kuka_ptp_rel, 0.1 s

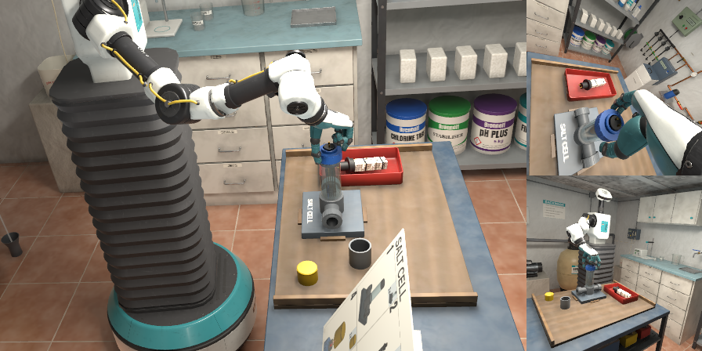R joints 46 40 64 60 -92 -52, 551 -474 207, 0 0 -100, 75 66 0, 64, tips 15 7 124, 24 86 125, 6 86 126, -10 41 66, -21 40 59. Torso joints 436. Base. Camera 439 -1656 949, -3 83 -56, 99 -2 -10

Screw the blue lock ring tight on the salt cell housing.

PTP_REL {A1 3.54, A2 -0.88, A3 -5.40, A4 -1.14, A5 -2.14, A6 -6.40}
GRIP(64.1)
